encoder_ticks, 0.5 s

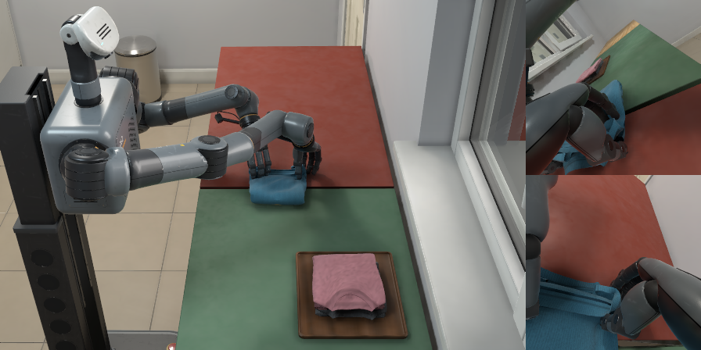R joints 87 -10 -83 38 90 -48 -3, 572 274 21, -5 -12 -99, 39 91 -13, 29, tips 17 24 123, 25 68 124, 6 70 124, -14 65 121. L joints -10 41 11 121 90 -83 -57, 425 272 24, 7 -25 -97, -29 92 -26, 37, tips 16 -20 123, 26 -73 125, 6 -73 125, -15 -73 121. Torso joints 649. Base. Camera 507 -1435 1224, -3 81 -58, 100 2 -1
3036,1929,1103,2483,3074,1503,2019,29,17,24,123,25,68,124,6,70,124,-14,65,121,1932,2512,2176,3423,3076,1106,1403,37,16,-20,123,26,-73,125,6,-73,125,-15,-73,121,649,0,0,2048

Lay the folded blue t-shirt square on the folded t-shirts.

3034,1911,1110,2449,3081,1502,1998,28,17,24,123,26,68,124,6,69,124,-14,69,121,1928,2504,2180,3413,3085,1110,1385,17,18,-38,119,25,-62,123,6,-68,123,-14,-67,121,649,0,0,2048
